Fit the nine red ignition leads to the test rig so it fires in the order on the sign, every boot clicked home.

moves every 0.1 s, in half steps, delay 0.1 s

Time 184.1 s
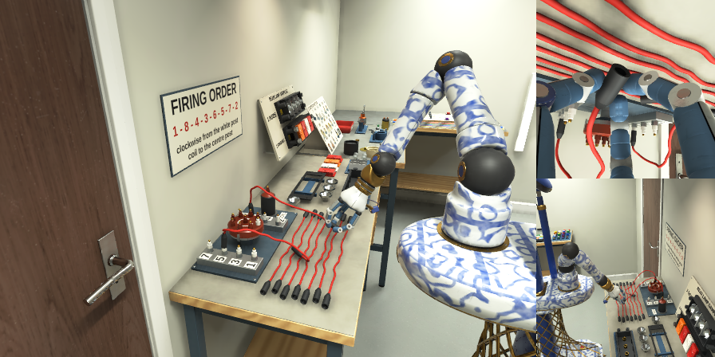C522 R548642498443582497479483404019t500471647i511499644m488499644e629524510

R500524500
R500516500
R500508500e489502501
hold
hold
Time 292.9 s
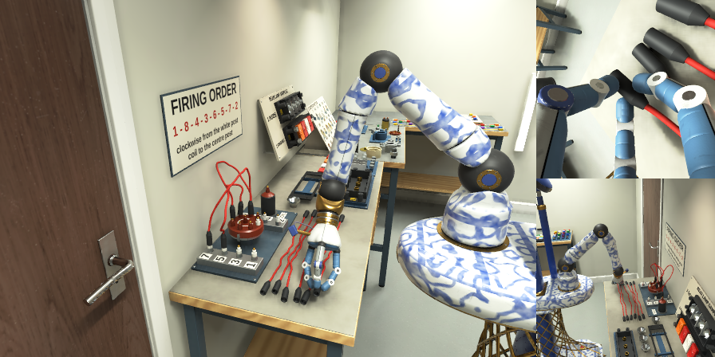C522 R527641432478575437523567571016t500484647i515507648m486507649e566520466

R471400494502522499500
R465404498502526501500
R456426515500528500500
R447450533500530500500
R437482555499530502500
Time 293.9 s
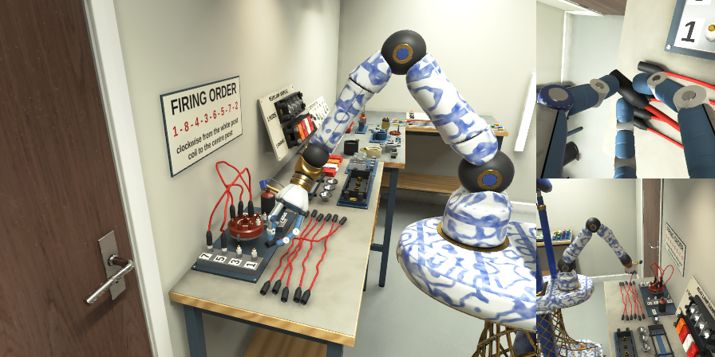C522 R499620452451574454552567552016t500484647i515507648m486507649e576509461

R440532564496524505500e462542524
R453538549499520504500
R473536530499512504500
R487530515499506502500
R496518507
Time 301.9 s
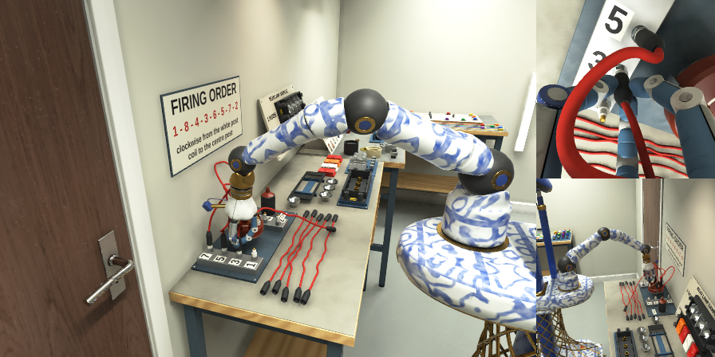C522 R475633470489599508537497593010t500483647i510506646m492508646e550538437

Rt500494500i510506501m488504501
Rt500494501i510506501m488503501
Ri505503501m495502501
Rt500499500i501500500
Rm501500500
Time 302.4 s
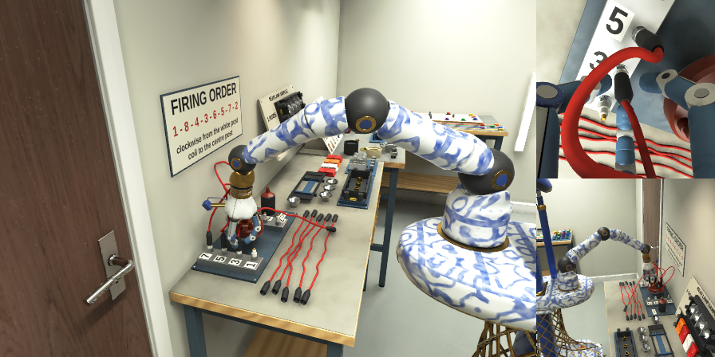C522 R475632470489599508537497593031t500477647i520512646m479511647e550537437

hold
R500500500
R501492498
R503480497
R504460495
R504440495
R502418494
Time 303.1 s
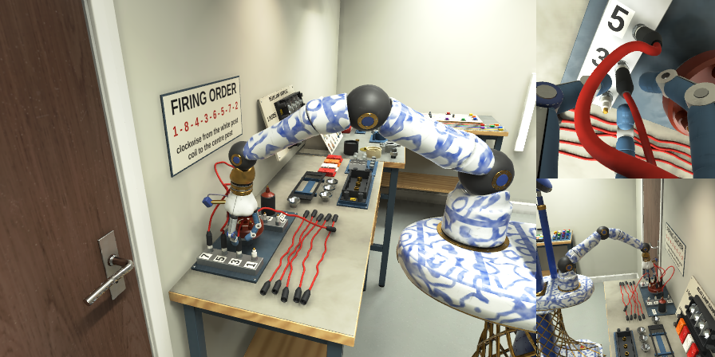C522 R475628469489599508537497593030t500477646i520511646m480511647e551535437

R502404492
R503402482
R506412473
R511430460501496498500
R519452454501490496500
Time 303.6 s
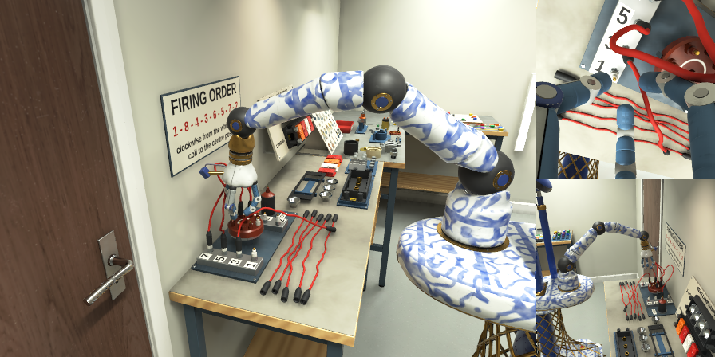C522 R476605466489599508537497593030t500477646i520511646m480511647e558525435

R529476463502480492500
R534496483505470489500
R539512509506458485500
R542520527507448483500
R545522538505444481500
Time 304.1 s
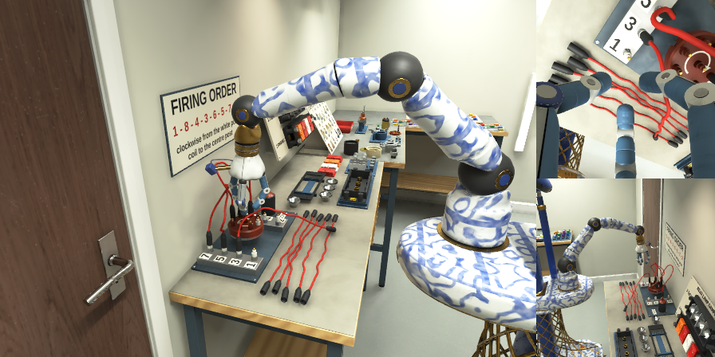C522 R484600459494599509516492598030t500477646i520511646m480511647e563519432

R545524538506446479500
R545524538504446478500
R545524538502446480500
R545522540502446480500
R545524538502444478500
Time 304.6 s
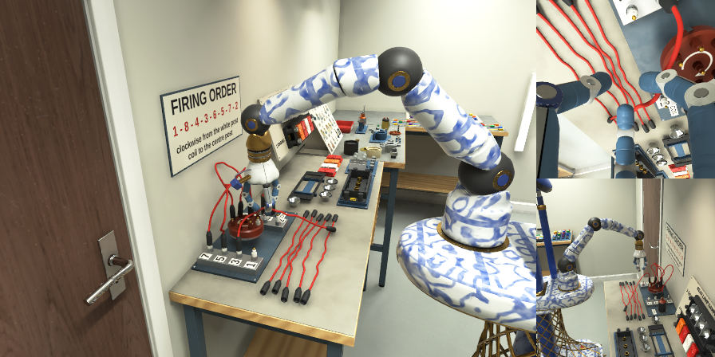C522 R496606469506599514466489593030t500477646i520511646m480511647e564517437

R545524538500444477500
R545524538498446477500
R545522538496448476500e496504513
R543524537494448476500
R545524538493448475500
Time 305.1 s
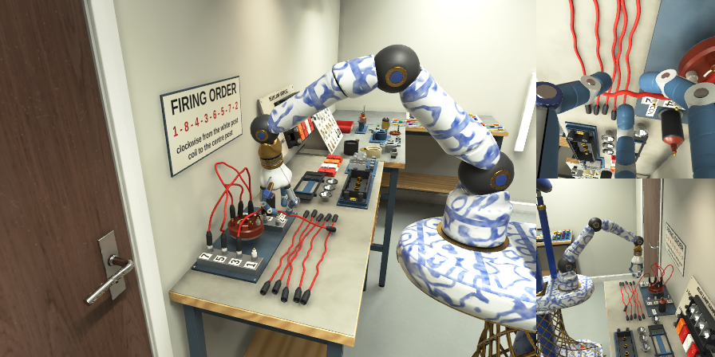C522 R508613479517597519424500566030t500477646i520511646m480511647e565517441

R545524540493448475500
R545524538493448475500
R544524535491448473500
R546524536489448472500
R545524538487450471500
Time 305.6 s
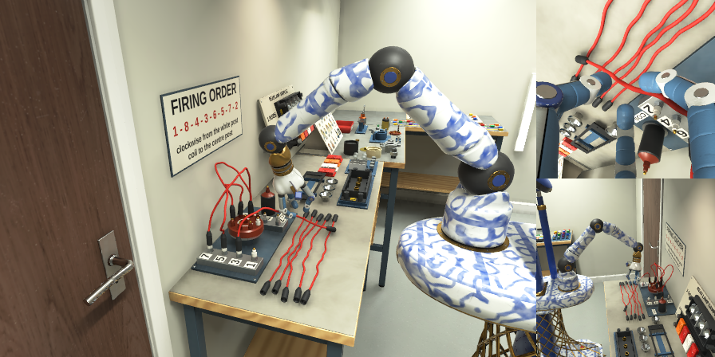C522 R520619489529593524406523523030t500477646i520511646m480511647e564518446

R545524538487450473500
R545524538487450473500
R543526537485452471500
R542528535483454470500
R535532529485458473500
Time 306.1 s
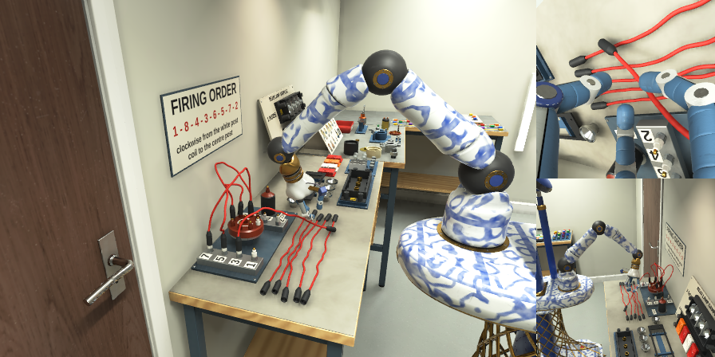C522 R532625499540587529414546478030t500477646i520511646m480511647e562520453

R529532523488466478500
R519530514492476485500
R510524507494486492500
R505512504
hold
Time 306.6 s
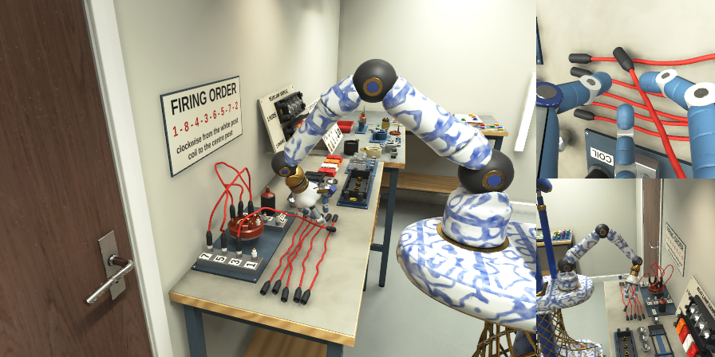C522 R538633504546583532433556451030t500477646i520511646m480511647e559524457

hold
hold
R505508504502500499500
R510520507
R517534513502500499500
R524542517504500499500
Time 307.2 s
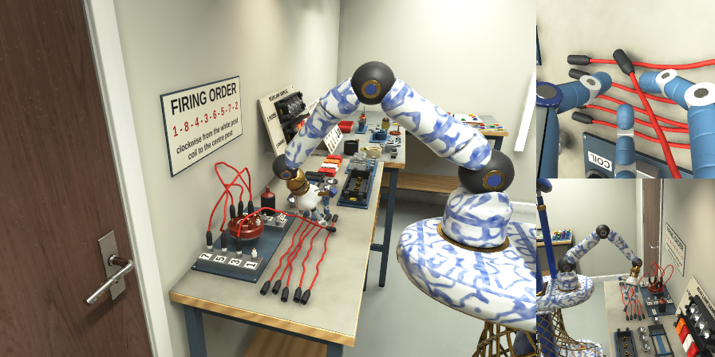C522 R539635505547582533434557452030t500477646i520511646m480511647e558526457

R526544518
R523540515
R518530511502500501500
R512520508
R507512504
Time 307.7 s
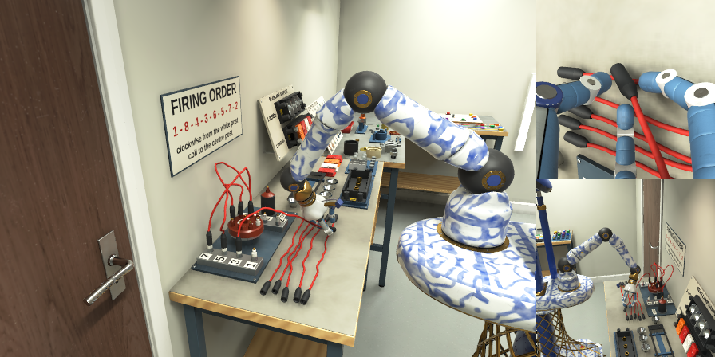C522 R545646509547581535434559453030t500477646i520511646m480511647e555531459

R505508504
R503504503
hold
R500500500
hold
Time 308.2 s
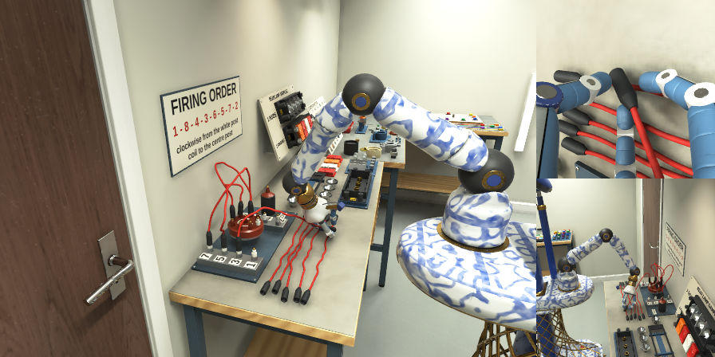C522 R546648510547581535434559453030t500477646i520511646m480511647e554532460

Rt500501500i499500500m501499500
R500500500t500505500i496498500m505498500
R499502502
Rt500505500i496498500m505497500
Rt500505500i496498500m505497500
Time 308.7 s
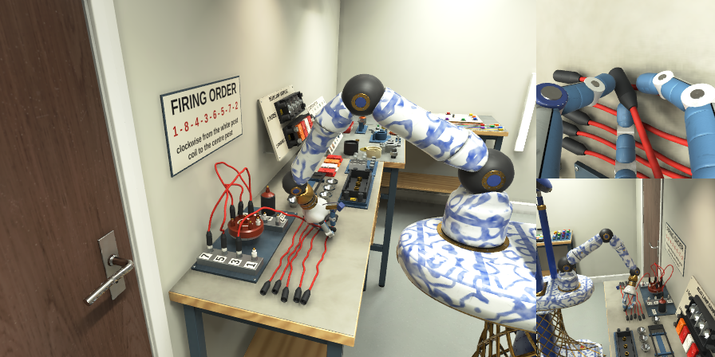C522 R546648510547581535434559453022t500481646i517510647m484510647e554532460

Rt500505500i496498500m505497500
Rt500505500i496497500m505497500
Rt500502499i498499499m503498498
Rt500513492i483490489m518489488
Rt500524485i470483477m530482476
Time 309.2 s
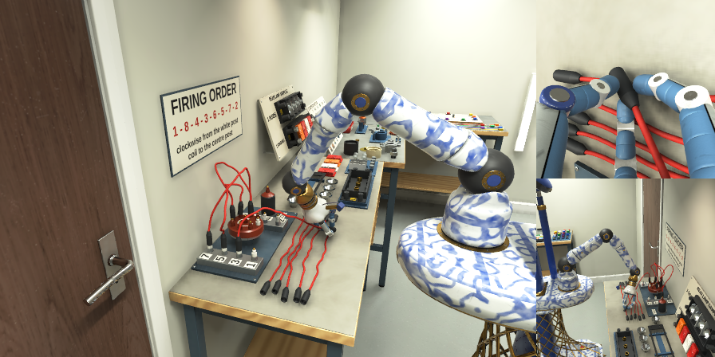C522 R546648510547581535434559453015t500485647i514508647m487508647e554532460

Rt500530480i465480469m535480468
Rt500528481
hold
Rt500527482i467481471m533481470
Rt500521487i472485479m528484478
Rt500519489i475486482m525486482
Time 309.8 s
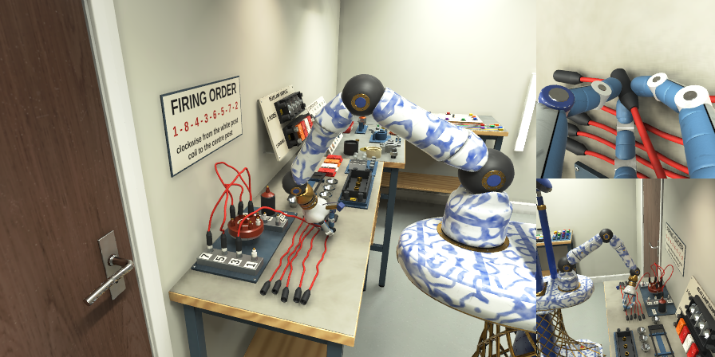C522 R546648510547581535434559453011t500487645i513507645m489506646e554532460

R500496500
R500488500i474486482
R498474499497498503500
R492458498496498507500
R479444492492498512500
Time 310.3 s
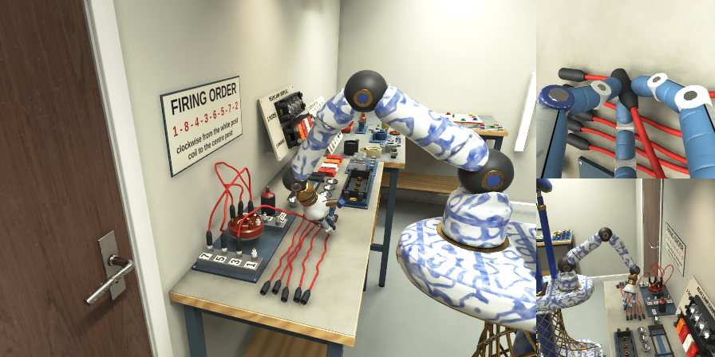C522 R546644510546582535434557452011t500487645i513507646m489506646e556530460

R465434484486496519500
R448434477483494524500
R437438472482494528500t500521487i472485478m528485478
R426442467479494529500t500523486i470484477m530484477
R423446464479494531500t500526484i467482473m533482473
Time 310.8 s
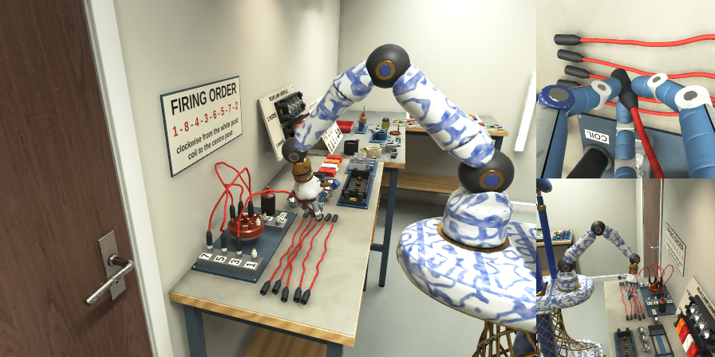C522 R533629504527593525427537443011t500487645i513507645m489506646e567517461

R419452462479494531500t500527482i466481470m534481470
R415458461481494532500
R411464460481494532500
R410470460481494532500
R407476461483494531500
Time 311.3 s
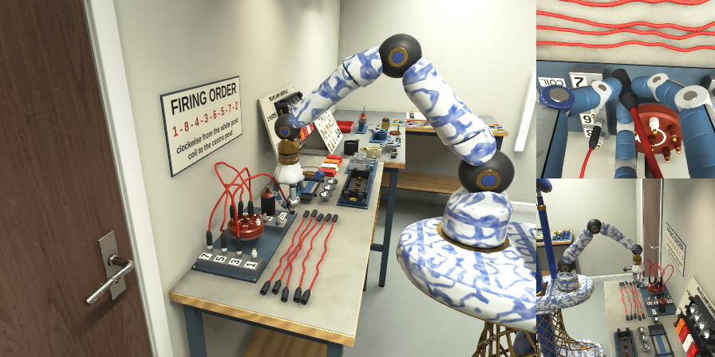C522 R511617494499600509425505435010t500487645i512507645m489506646e574511464

R408482465484494527500
R408488472488496521500
R413496484492498514500
R418502495495498509500
R426506506
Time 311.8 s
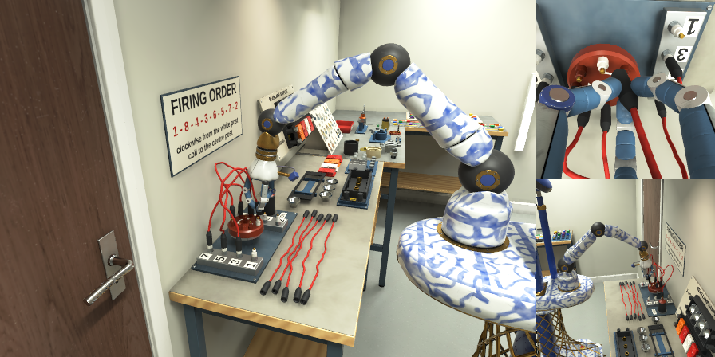C522 R487613487481598498428485432010t500487645i512507645m489506646e570516467

R437506511
R444506515
R452504515i467481471
R458502515t500521487i472484479m528484478
R468502512t500519489i475486482m526485481
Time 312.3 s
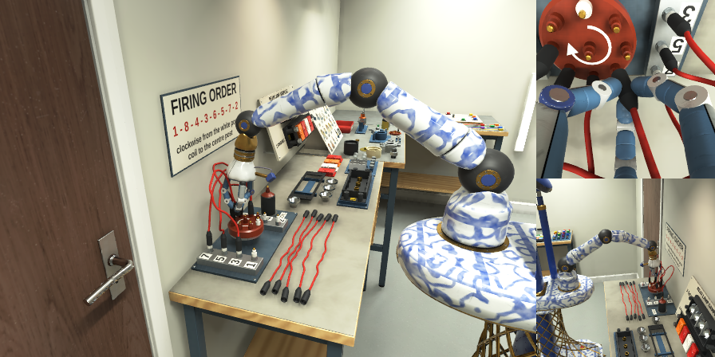C522 R472615490480598497429484432010t500487645i512507645m489506646e559530470

R477502508
R488500505
hold
hold
R501508504495500503500
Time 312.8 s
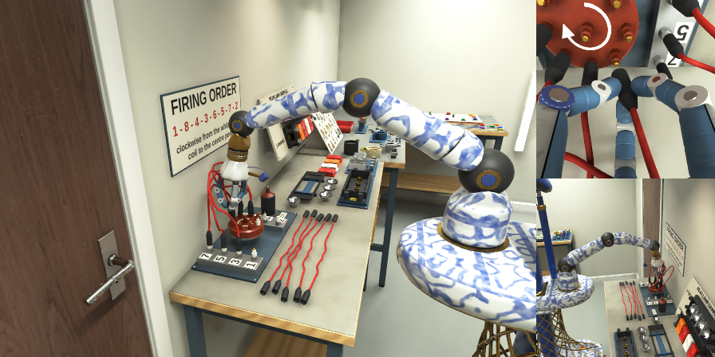C522 R468615491480598498429484432011t500487645i513507645m489506646e556536470

R502516507493500504500
R503522505493500502500
R501522502
R501520502504500495500
R503516505511500491500
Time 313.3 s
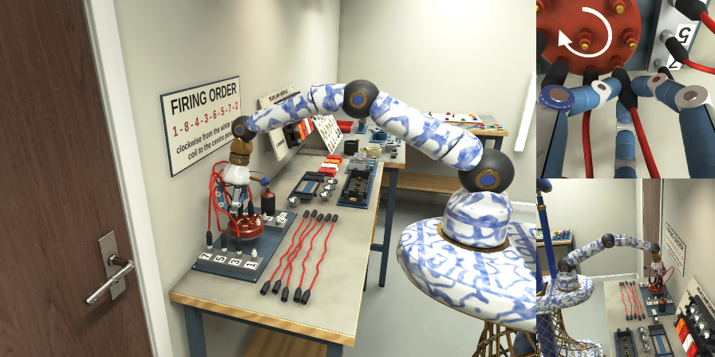C522 R468619492478597494429480433011t500487645i513507645m489506646e556537473

R503512503516500488500
R503510503518500487500t500521487i473485480m527485479
R503512503512500489500t500524485i471483477m530483475
R501510502506500493500t500526482i468482473m533482471
Rt500527481i468481472m535481469
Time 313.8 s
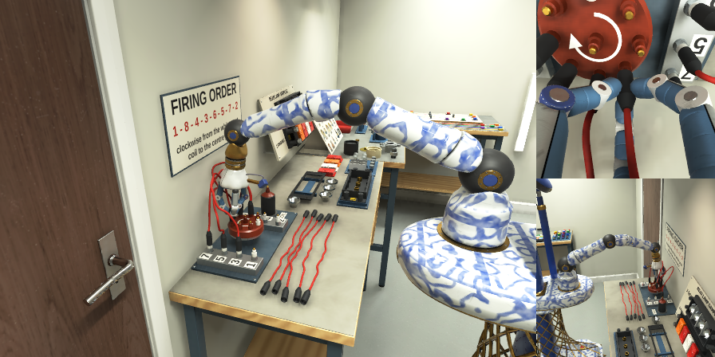C522 R469621493487599504428493431010t500487645i511507644m488505646e552540468

hold
R503508505
R503518505
R503528505
R503536505
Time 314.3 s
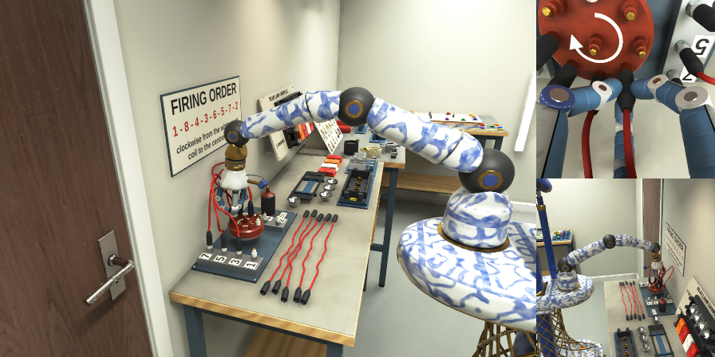C522 R468622493486599505428494431009t500488645i511508644m488505645e552541468

R503540505
R503540503
Rt500526483i470480475m536483470
hold
hold
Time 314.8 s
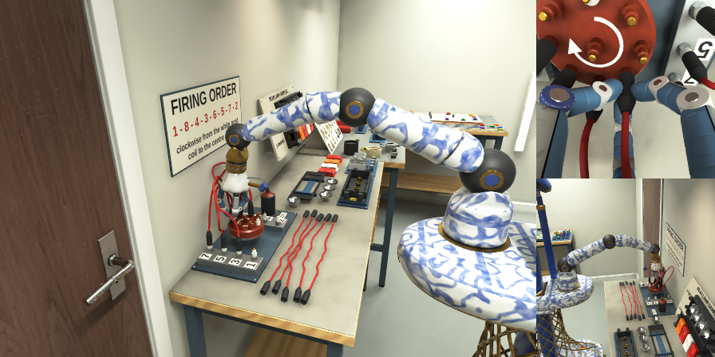C522 R469623493486599505428493431009t500488644i510509643m487504645e552541468

R501522504t500522487i474482481m532485476
R501512502t500519489i477484485m529487480
R499502502t500517491i480485487m526488483
R499494502t500516491i481486488m525489484
Rt500515492i482487489m523490486
R501496502t500515492i483488489m522490486
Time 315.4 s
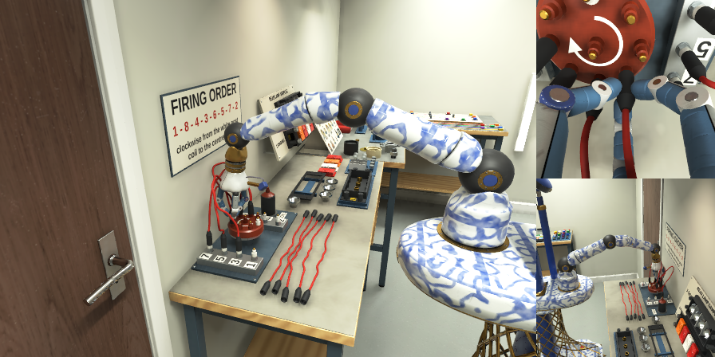C522 R469623493487599505428494431010t500487645i510508644m487504646e552541468

Ri483488490m522491487
Rt500514492m521491487
Rt500513493i484489491
Rt500508495i489492494m515495491
Rt500498499i500498499m503501497
Rt500491501i508503502m495506500
Rt500490501i509503502m494507500
R500498500i509503502m493507501
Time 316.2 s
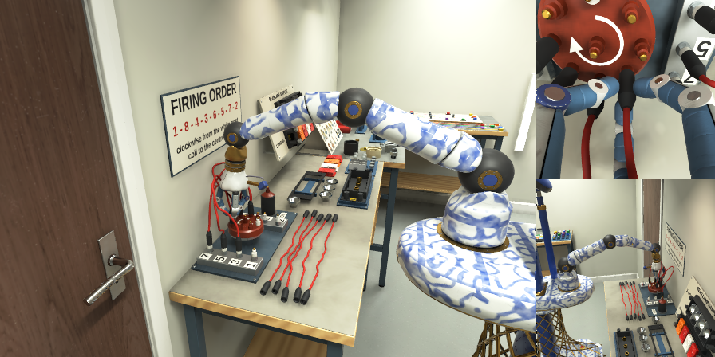C522 R469622493487599505428494431019t500482646i514510645m485508646e552541468

Ri505502501m494505501
Rt500499500i501501500
hold
Rt500501500
R500498500
R502490501m501499500
